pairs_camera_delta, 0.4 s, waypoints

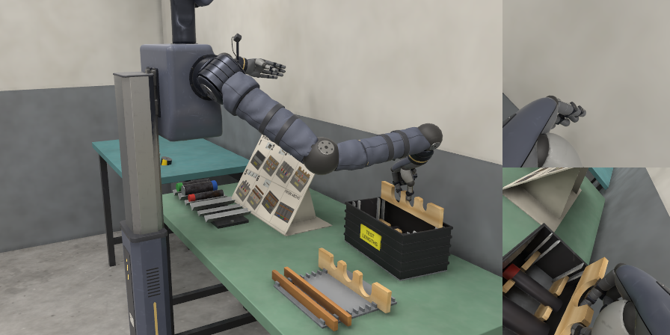R 456 81 1447, 17 94 30, -33 -23 91, 11, tips 15 28 124, 15 62 125, 6 46 63, -10 43 56, -22 42 51. L 111 -392 1942, 93 30 -23, -31 26 -92, 96, tips 15 12 123, 21 -106 124, 4 -106 125, -13 -107 122, -28 -104 102. Base. Camera 637, -1 -97 -26

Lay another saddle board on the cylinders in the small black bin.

R: position x=-1 y=+12 z=+6 rotation rx=-0.1 ry=-0.1 rz=+0.3 grip=-11 thumb thumb_x=+0 thumb_y=+15 thumb_z=-4 index index_x=+2 index_y=-14 index_z=-5 middle middle_x=+0 middle_y=+0 middle_z=+0 ring ring_x=+0 ring_y=+0 ring_z=+0 little little_x=+0 little_y=+0 little_z=+0 | L: position x=+2 y=+0 z=+0 rotation rx=+0.1 ry=+0.4 rz=+0.2 | base forward=+0 left=+0 turn_left=+0.0
